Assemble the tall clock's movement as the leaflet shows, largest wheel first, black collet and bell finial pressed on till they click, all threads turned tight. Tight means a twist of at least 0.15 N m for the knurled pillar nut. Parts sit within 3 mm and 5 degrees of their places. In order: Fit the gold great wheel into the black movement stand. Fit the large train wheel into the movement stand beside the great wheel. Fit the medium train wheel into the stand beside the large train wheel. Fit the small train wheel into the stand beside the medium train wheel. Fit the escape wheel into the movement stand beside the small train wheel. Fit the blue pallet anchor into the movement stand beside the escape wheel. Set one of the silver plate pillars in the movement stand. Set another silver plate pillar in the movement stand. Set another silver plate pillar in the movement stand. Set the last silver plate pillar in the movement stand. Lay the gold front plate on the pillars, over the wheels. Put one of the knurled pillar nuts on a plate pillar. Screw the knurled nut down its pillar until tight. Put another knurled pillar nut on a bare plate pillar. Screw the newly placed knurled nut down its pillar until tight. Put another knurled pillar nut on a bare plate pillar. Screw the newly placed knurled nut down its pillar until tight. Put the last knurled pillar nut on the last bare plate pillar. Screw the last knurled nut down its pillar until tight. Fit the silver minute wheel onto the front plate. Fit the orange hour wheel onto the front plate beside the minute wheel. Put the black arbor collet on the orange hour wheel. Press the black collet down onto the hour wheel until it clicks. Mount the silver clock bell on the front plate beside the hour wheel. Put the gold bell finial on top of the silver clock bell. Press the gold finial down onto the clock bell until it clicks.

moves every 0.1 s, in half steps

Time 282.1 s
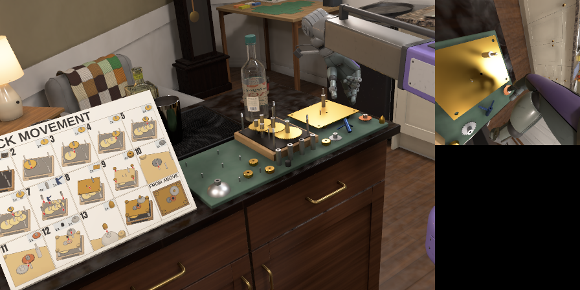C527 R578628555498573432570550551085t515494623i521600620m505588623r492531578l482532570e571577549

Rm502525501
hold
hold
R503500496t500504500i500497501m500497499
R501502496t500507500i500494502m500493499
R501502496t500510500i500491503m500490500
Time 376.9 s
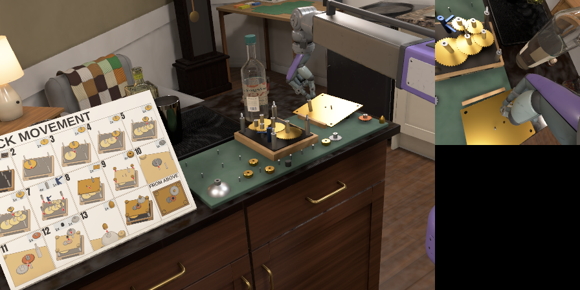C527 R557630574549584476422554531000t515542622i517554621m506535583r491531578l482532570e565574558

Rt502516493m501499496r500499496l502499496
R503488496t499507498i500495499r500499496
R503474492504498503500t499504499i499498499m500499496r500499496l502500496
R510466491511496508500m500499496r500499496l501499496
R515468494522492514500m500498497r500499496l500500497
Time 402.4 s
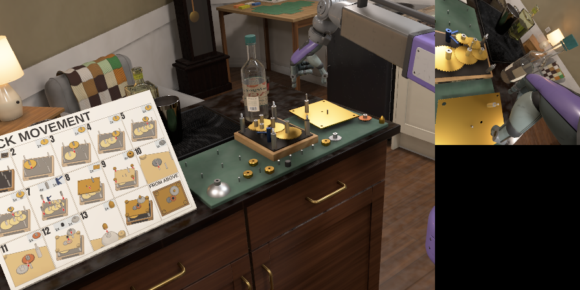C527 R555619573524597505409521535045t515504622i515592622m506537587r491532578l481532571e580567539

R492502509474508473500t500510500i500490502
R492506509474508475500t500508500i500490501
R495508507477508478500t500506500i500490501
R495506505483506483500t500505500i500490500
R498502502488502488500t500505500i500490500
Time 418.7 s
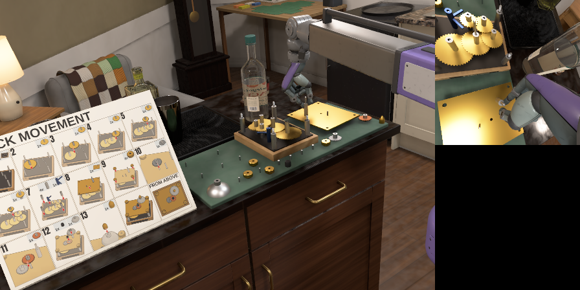C527 R553635571551585485419553525002t515533622i516563622m506536586r491531578l482532568e562578552

hold
Rl500500502
Rt500501500i500499500
Rt500498500i500501500
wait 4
R499498492501494504500
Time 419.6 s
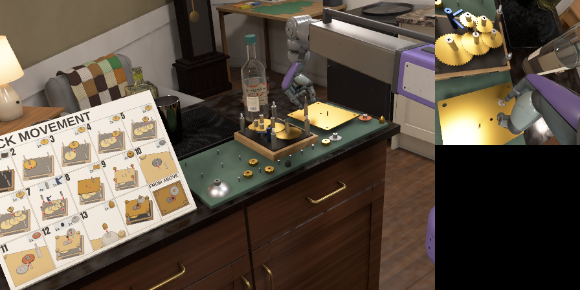C527 R553635571551585485419553525012t515526622i515569623m506536587r491532578l482532570e562578552

R498500486503488509500
R499500484502488511500
R500500488501492508500
R501498494499494504500
R501498496500496502500
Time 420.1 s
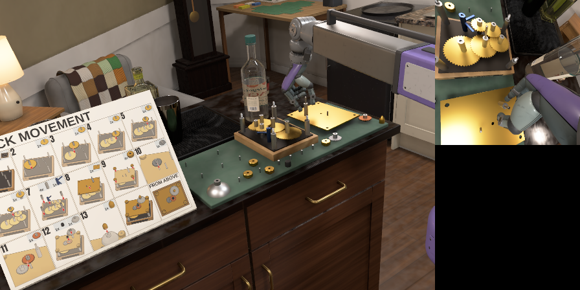C527 R552635569547588490414548518012t515526622i515569623m506536587r491532578l482532570e564579549

hold
R503498496
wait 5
R503496496
R503496494
hold
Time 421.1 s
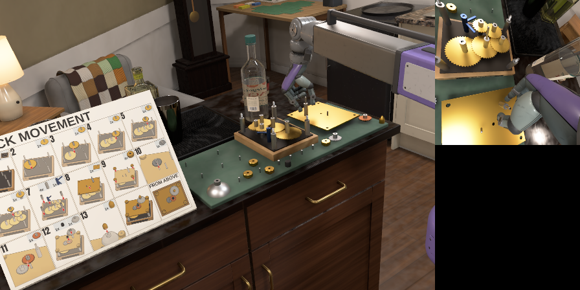C527 R552635568546588490414547518012t515526622i515569623m506536587r491532578l482532570e564579549

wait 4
Rt500503500i500495499
Rt500505500i500493499
Ri500496499
Rt500504500i500499500
Rt500504500i500501500
Rt500504500
Rt500504500
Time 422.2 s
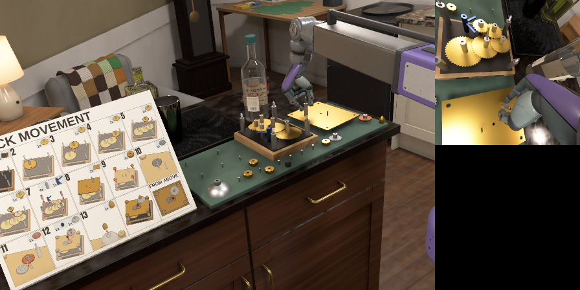C527 R552635568546588490414547518001t515535622i516564622m506536587r491532578l482532570e564579549

Rt500504500i500501500
Rt500504500
Rt500499500
Ri500501501
hold
Rt500505499i500502500
Rt501511497i501495499m500499496r500499496l501500498
Rt501512497i501493499m500498496l501499496
R500498498t501510497m500498496r500499496l502499496
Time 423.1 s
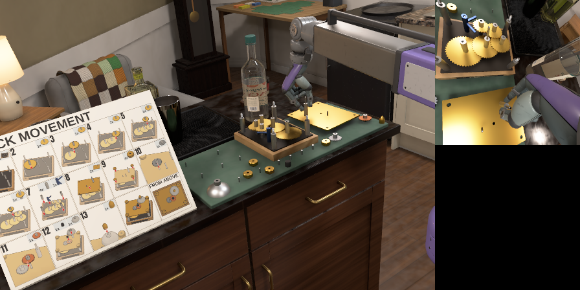C527 R552635568546588490414547518000t515537622i516564622m506535584r491531576l482532568e564579549

Rm500498496r500499496l502499496
Rm500498496r500499496l501499496
Rm500499496r500499496l501499496
Rm500499496r500499496l501499496
Rm500499496r500499496
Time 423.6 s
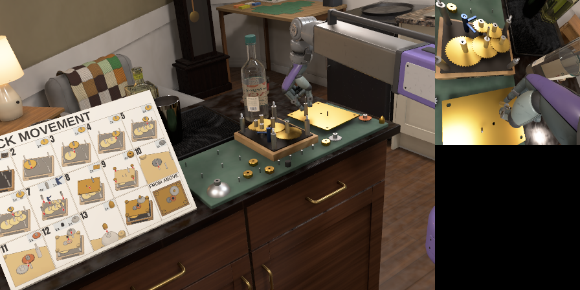C527 R552635568546588490414547518000t515537622i516563622m506533577r492529570l484530560e564579549

Rm500499496r500499496l500500498
Rt501510496m501499496r500499496
Rt501512495i500494498m501500496r500500496l500501499
Rt502518492i501488496m500500497
Rt502519492i502485496m500500498r500500497l500501499
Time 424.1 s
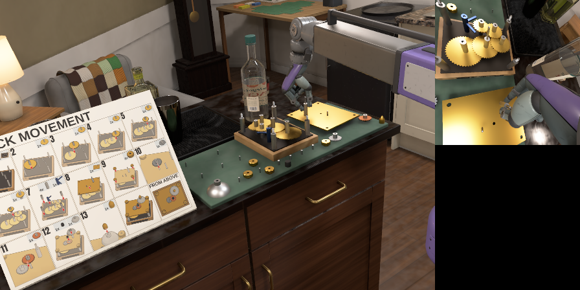C527 R552635568546588490414547518000t515538622i516563622m507532572r492529567l483530558e564579549

Rm500500498r500500497
hold
Rr500501497
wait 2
Rt504526487i504478493
Rt504528485i504476491
Ri504475491
Rt504528485
hold
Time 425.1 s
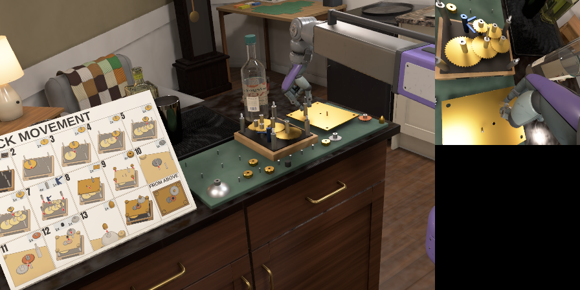C527 R552635568546588490414547518000t515539622i516562622m507532570r492529564l483531556e564579548

hold
R502496498
hold
R502494498
R502492498
R502488498
R500486498501500496500
R500484498499500494500
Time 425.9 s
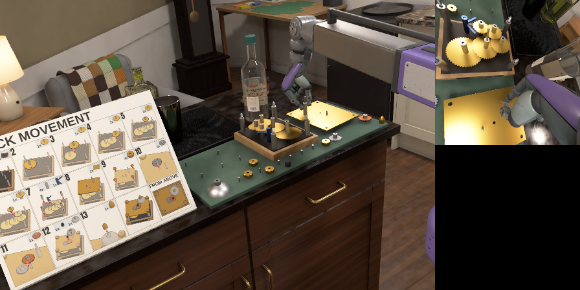C527 R552634568547588490414548518000t515539621i516563622m507532570r492529564l483531556e564578548

R500484498499500492500
R502484498499500494500
R500486498
R500490498499500496500
hold
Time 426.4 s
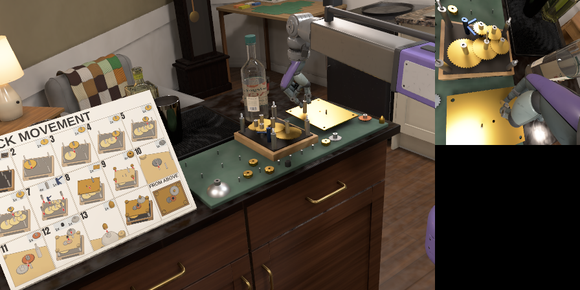C527 R552633568550586489416551518000t515539622i516564622m507532570r492529564l483531556e562576549

R500490498
hold
hold
hold
R502488500497500495500
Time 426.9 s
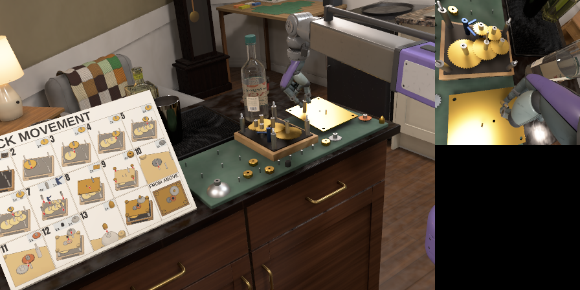C527 R552632568550586489416551518000t515539622i516564622m507532570r492529564l483531556e562576549

R502484500
R502480500497502495500
R500482498497502495500
R500484498497502495500
R500488500497500495500
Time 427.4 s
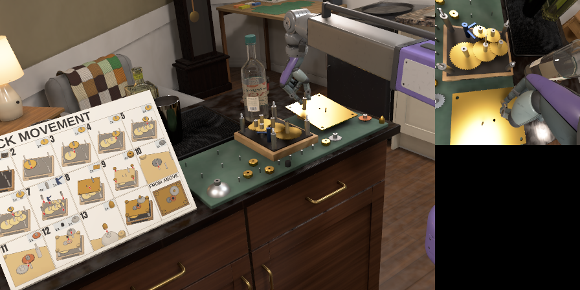C527 R552629568552584486417553518000t514542620i516561622m507532570r492529564l483531556e560574550

R502490500
R502498498500500500500t504522489i504478491
hold
Rt500493504i498508502m499504517r499502514l499502514
Rt501496503i499505501
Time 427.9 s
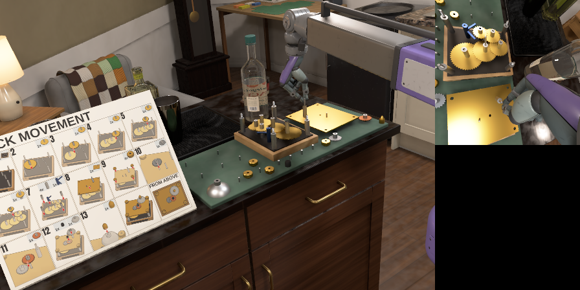C527 R552629568552584486418554517000t515545620i516559622m507534576r492530572l482531564e560574551

Ri500501500
Ri501496499l500501504
Rt498499500i500498500m500501503
Rt498491500i499503501
Rt498488500i499507501
